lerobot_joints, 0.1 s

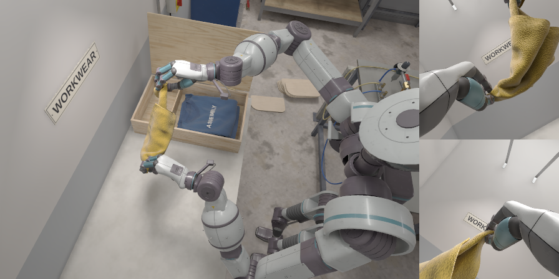R joints 111 50 -86 115 25 -47 75, 766 -68 1459, 71 26 -65, 61 22 76, 0, tips 21 52 152, 30 70 154, 6 68 153. L joints 39 22 -19 124 -4 -67 30, 743 161 1255, 74 0 -67, -67 1 -74, 0, tips 24 -51 152, 30 -75 156, 6 -69 154. Torso joints 559. Base. Camera 459 533 2146, 10 -54 -84, -96 -28 6
{"right_j1.pos": 111.0, "right_j2.pos": 50.3, "right_j3.pos": -86.2, "right_j4.pos": 115.4, "right_j5.pos": 25.2, "right_j6.pos": -47.5, "right_j7.pos": 75.2, "right_grip.pos": 0, "right_thumb_x.pos": 21.3, "right_thumb_y.pos": 52.1, "right_thumb_z.pos": 151.5, "right_index_x.pos": 30.4, "right_index_y.pos": 69.5, "right_index_z.pos": 154.3, "right_middle_x.pos": 6.2, "right_middle_y.pos": 67.6, "right_middle_z.pos": 153.3, "left_j1.pos": 39.0, "left_j2.pos": 22.0, "left_j3.pos": -19.0, "left_j4.pos": 124.4, "left_j5.pos": -3.8, "left_j6.pos": -66.9, "left_j7.pos": 29.7, "left_grip.pos": 0, "left_thumb_x.pos": 23.8, "left_thumb_y.pos": -51.3, "left_thumb_z.pos": 152.1, "left_index_x.pos": 30.2, "left_index_y.pos": -74.6, "left_index_z.pos": 155.6, "left_middle_x.pos": 5.8, "left_middle_y.pos": -69.4, "left_middle_z.pos": 154.2, "t1.pos": 559.3, "forward.pos": 0.0, "left.pos": 0.0, "turn_left.pos": 0.0}

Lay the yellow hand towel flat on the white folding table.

{"right_j1.pos": 111.2, "right_j2.pos": 50.3, "right_j3.pos": -86.0, "right_j4.pos": 115.3, "right_j5.pos": 25.7, "right_j6.pos": -47.5, "right_j7.pos": 75.0, "right_grip.pos": 0, "right_thumb_x.pos": 25.1, "right_thumb_y.pos": 81.6, "right_thumb_z.pos": 137.6, "right_index_x.pos": 29.0, "right_index_y.pos": 48.0, "right_index_z.pos": 145.0, "right_middle_x.pos": 6.8, "right_middle_y.pos": 59.5, "right_middle_z.pos": 149.1, "left_j1.pos": 38.6, "left_j2.pos": 22.1, "left_j3.pos": -18.9, "left_j4.pos": 124.6, "left_j5.pos": -3.8, "left_j6.pos": -66.7, "left_j7.pos": 29.7, "left_grip.pos": 8, "left_thumb_x.pos": 20.7, "left_thumb_y.pos": -41.2, "left_thumb_z.pos": 153.4, "left_index_x.pos": 29.9, "left_index_y.pos": -72.2, "left_index_z.pos": 154.4, "left_middle_x.pos": 5.9, "left_middle_y.pos": -74.2, "left_middle_z.pos": 154.7, "t1.pos": 559.4, "forward.pos": 0.1, "left.pos": -0.1, "turn_left.pos": 0.0}
